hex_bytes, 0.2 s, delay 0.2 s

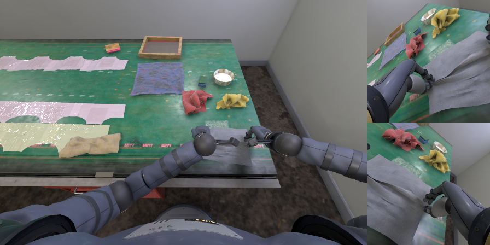R 299 617 321, -9 100 2, 1 -2 100, 8, tips 15 35 125, 24 58 127, 6 59 126, -10 40 66, -21 39 60. L 95 618 323, 7 100 2, 0 2 -100, 0, tips 12 -41 124, 25 -49 125, 6 -55 124, -10 -43 56, -22 -42 51. Base. Head 0 55. Camera 1500, 0 82 57, 100 0 0

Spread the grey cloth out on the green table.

8247E98057F28017FF85D80080080080080080080081B800800800800800800800800800800800800800FFF800800800800800800800800800800800800800800800800800800800800
